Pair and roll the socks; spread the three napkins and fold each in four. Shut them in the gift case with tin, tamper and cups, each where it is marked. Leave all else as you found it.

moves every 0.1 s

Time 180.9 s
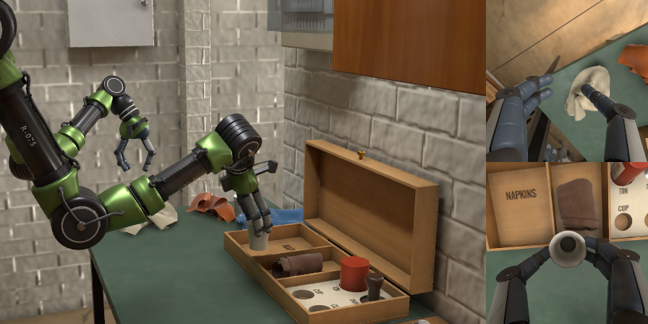C513 R510613581529595511535501406043t500470645i512531646m488529646e424592532 L421612716500600500597500477043t500530646i512471646m488471647e366594652

R526497448
R526498449
R526499449
R527498449
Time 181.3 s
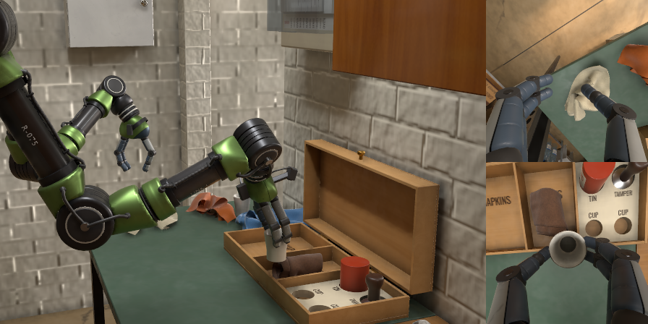C513 R519613564529595512535501406043t500470645i512531646m488529646e429591527 L421612716500600500597500477043t500530646i512471646m488471647e366594652

R527498449
R527499449
R527502450
R527507450
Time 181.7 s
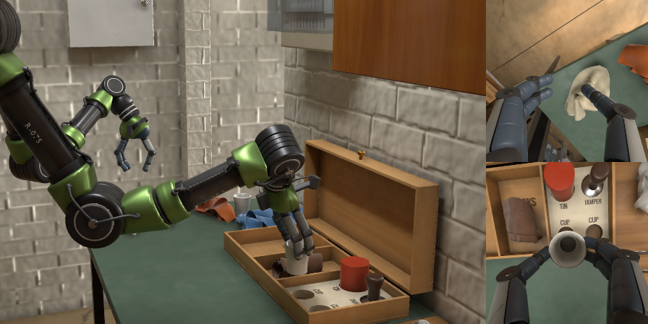C513 R529613547529595512535501406043t500470645i512531646m488529646e436587522 L421611715500600500597500477043t500530646i512471646m488471647e366594652

R527515454
R525522460
R519527473
R511526485 L499499500
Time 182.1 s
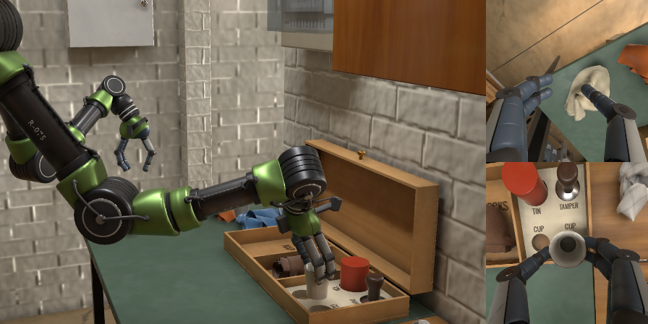C513 R537621534529595512535501406043t500470645i512531646m488529646e442584516 L421611715499600500597501477043t500530646i512471646m488471647e366594652

R505518494
hold
hold
hold
hold
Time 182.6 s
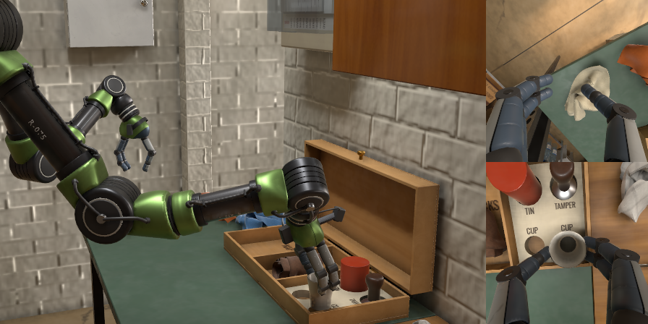C513 R538625533529595511535500406043t500470645i512531646m488529646e442583516 L421611716499600500597501477043t500530646i512471646m488471647e366594652

hold
hold
R499499501
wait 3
R499501499
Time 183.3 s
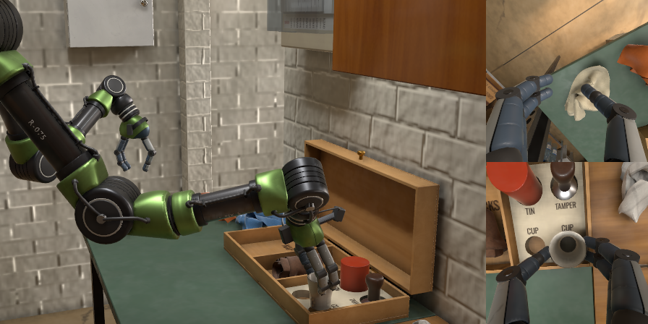C513 R538625534529595511535500406043t500470645i512531646m488529646e442583516 L421611716499600500597501477043t500530646i512471646m488471647e366594652

R499504499
R499506499
R499506499
R499506500
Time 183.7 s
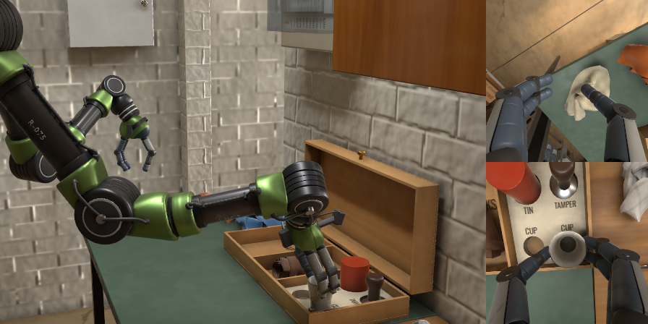C513 R538626534529595511535500406043t500470645i512531646m488529646e442584516 L421611716499600500597501477043t500530646i512471646m488471647e366594652

R499506500
R499506500
R499505499
R499505499
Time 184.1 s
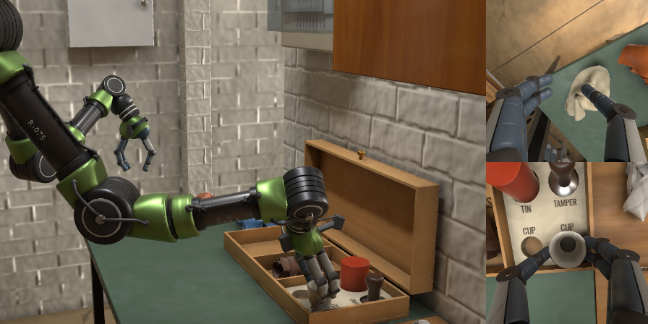C513 R538629534529595511535500406043t500470645i512531646m488529646e442584516 L421611716499600500597501477043t500530646i512471646m488471647e366594652

R499505499
R499505500
R499504500
hold
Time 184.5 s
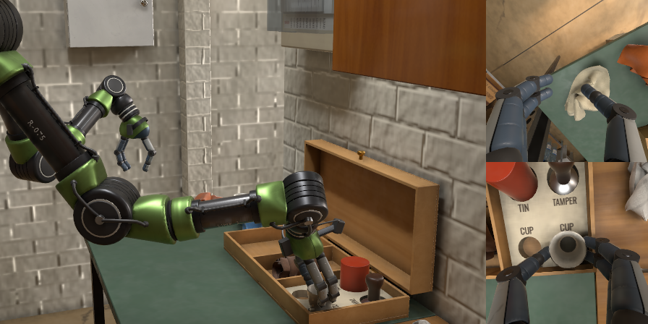C513 R538631534529595511535500406043t500470645i512531646m488529646e442584516 L421611716499600500597501477043t500530646i512471646m488471647e366594652

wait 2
Rt500509498i500491498m500493499 Lt500499499
Rt500503500i500497500m500498500 Lt500495499i500503500m500503500
Rt500499500i500501500m500501500 Lt500498500i500502500m500502500
Rt500498500i500502500m500502500 Lt500496499i500503499m500503499
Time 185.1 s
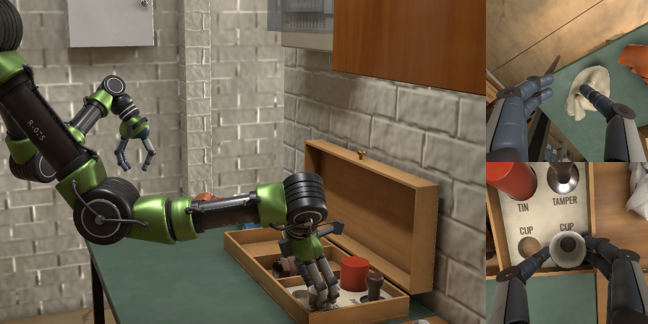C513 R538631534529595511535500406046t500468645i512532647m488530646e442584516 L421611716499600500597501477038t500527645i512473646m488473647e366594652

Rt500497500i500503500m500503500 Lt500501500i500501500m500501500
Rt500496500i500504500m500504500
Rt500491500i500508500m500509500
hold
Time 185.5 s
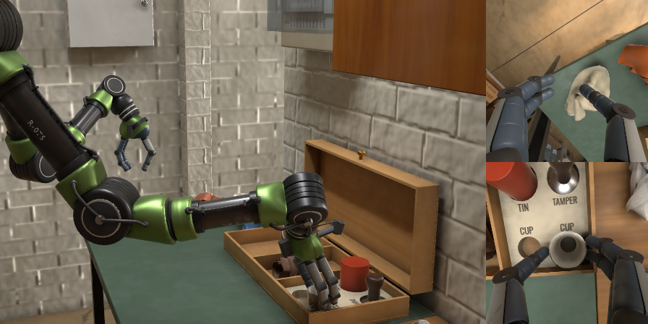C513 R538631534529595511535500406058t500462645i512538647m488536646e442584516 L421611716499600500597501477038t500528645i512473646m488473646e366594652

Rt500494500m500507500
hold
R499500499m500504500
Rm500505500
hold
Rm500506500
Rm500506501
Rm500507501
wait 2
Rm500508500 L500499499500500499500
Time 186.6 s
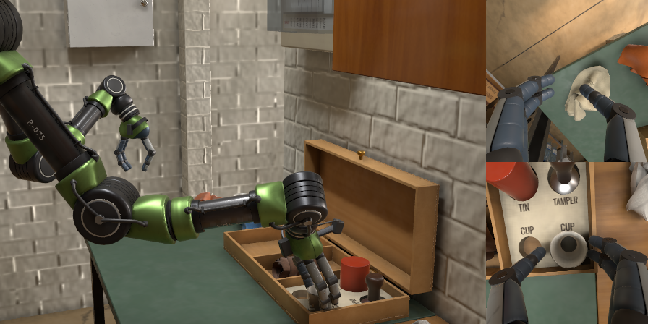C513 R538631534529595511535500406064t500458645i512541647m488539647e441584516 L421611716500600500597500477038t500528645i512473646m488473646e366594652

R499495498 L500501499499503497500
R499489498m500509500 L502504498498506495500
R499482498 L503508498497510492500
R498478499m500501500 L505510499497512490500
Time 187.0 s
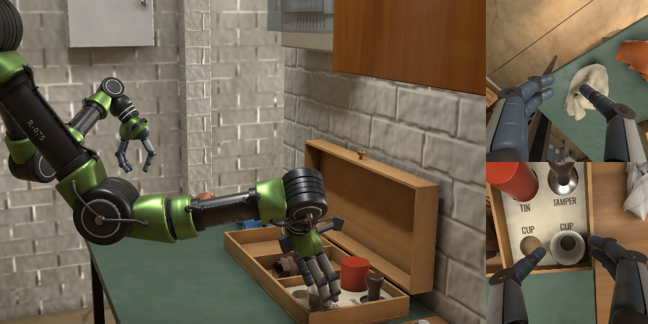C513 R538628533529595511535500406068t500458645i512541647m488546647e442584516 L422613715504600498596495471038t500528645i512473646m488473646e366594652

R498482500m500496500 L504508499497510492500
R498489500m500495500
Rm500496500 L500501500499502498500
hold
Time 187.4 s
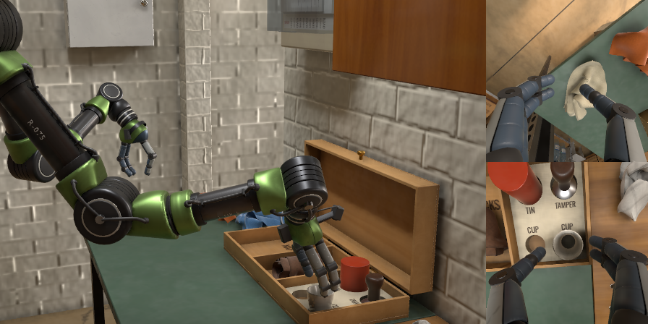C513 R537624534529595511535500406066t500458645i512541647m488542647e442584516 L423615715511599495592488463038t500528645i512473646m488473646e365594652

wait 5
L499500500
hold
hold
L499499500
hold
hold
R498493499t500505500i500495500m500495500 L502504499499505495500
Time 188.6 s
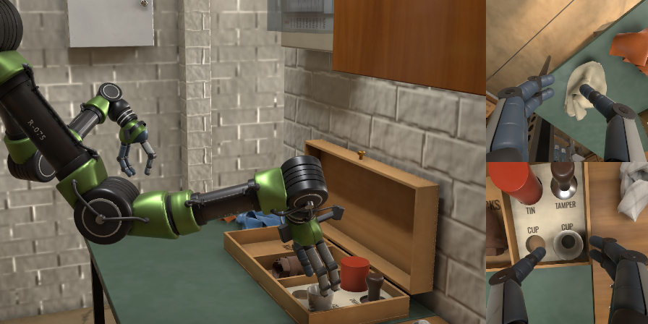C513 R537624534529595511535500406066t500458645i512541647m488542647e442584516 L423615715511599495592488463038t500528645i512473646m488473646e365593653

R496488499 L506510499497511491500
R492485500500502501500t500505500i500495500m500495500 L510515500495515489500
R488486502501504502500t500504500i500495500m500495500 L513517502493517489500
R481487506501506503500i500498500m500498500 L515518503492518490500
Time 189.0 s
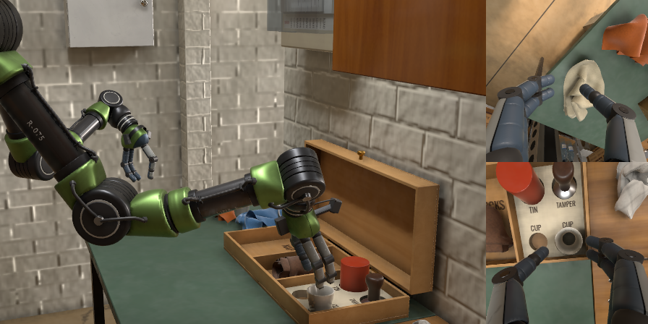C513 R535620534528595511533501406055t500464645i512536647m488536647e441584516 L426619715520597487584476451038t500528645i512473646m488473646e365592655

R474488509501506504500t500510499i500493499m500493499 L517519503492518490500
R467490511501506504500t500502500i500498500m500498500 L518518503492518490500
R463491513501506503500t500508499i500493499m500493499 L517518503492517490500
R461494514501506503500t500496500i500501500m500501500 L515518502493516491500
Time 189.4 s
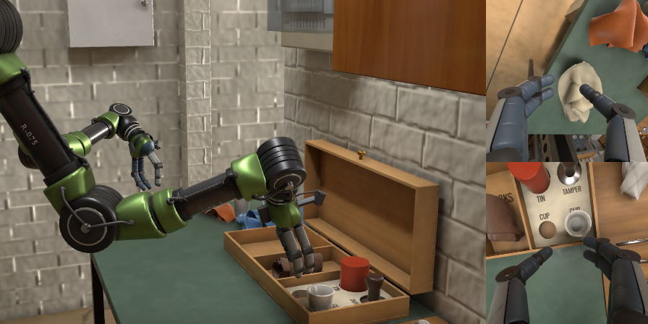C513 R526616537525596510526503404045t500469645i512531646m488532646e433589518 L433626716527592473569462438038t500528645i512473646m488473646e369588664

R460495515501506503500 L512517501493515492500
R461497514501507504500t500495501 L509517499494513493500
R461498515501508504500 L507516498496510494500
R461499515501509504500 L505515496498506496500
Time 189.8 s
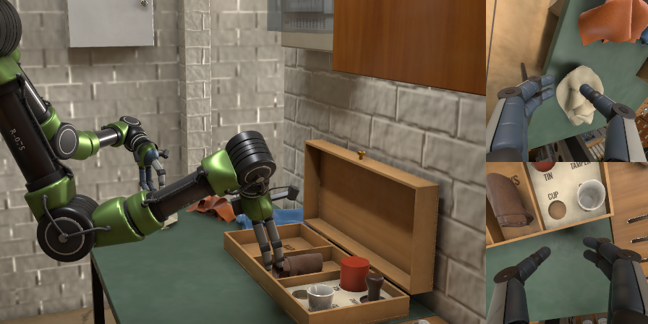C513 R512615542522597509518504402049t500466645i512532646m488533646e423594519 L436632716530587462554452432038t500528645i512473646m488473646e373582672

R461499516501509504500 L503514496
R461499516501509505500 L502513496
R462500515500509505500 L501513496
R468500514500508504500 L501511496
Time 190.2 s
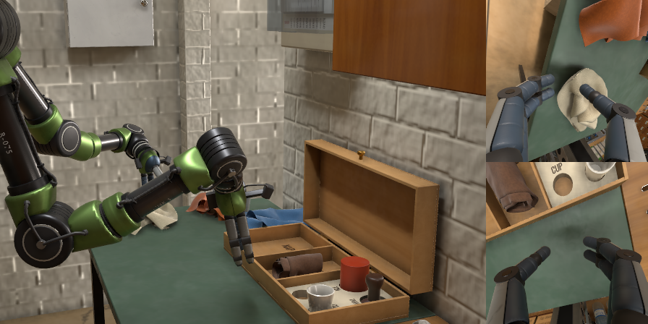C513 R499615548518598507507506400050t500466646i512532646m488533646e412597521 L438637715530587460552450431038t500528645i512473646m488473646e374581673

R475500511501506503500 L500508497
R485500506 L500504498
hold
R497500500
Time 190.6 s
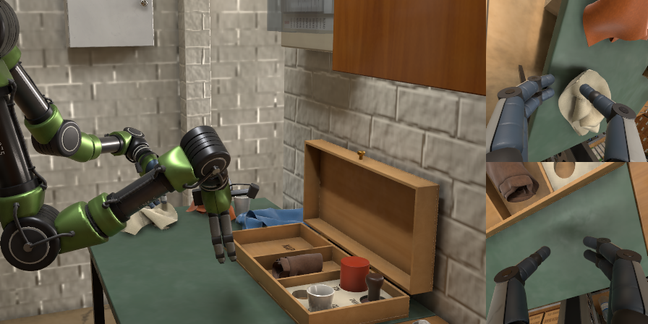C513 R493615551516598507502506400050t500466646i512532646m488533646e407598521 L438639715530587460552450431038t500528645i512473646m488473646e375581673

R499499499500500500500
hold
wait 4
R500500498 L500498498
hold
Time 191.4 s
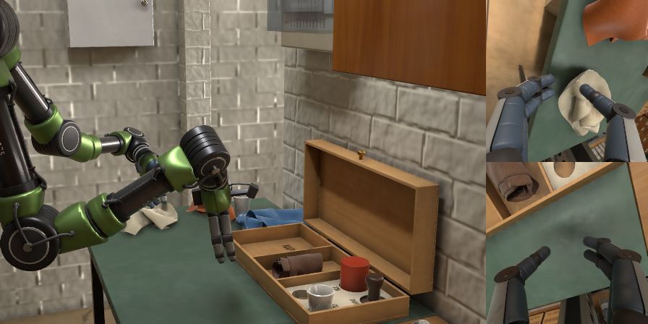C513 R493615551516598506502506400050t500466646i512532646m488533646e406598521 L438639715530587460552450431038t500528645i512473646m488473646e375581673

hold
R499500499
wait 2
L500500499t500496500i500504500m500505500
L500500498
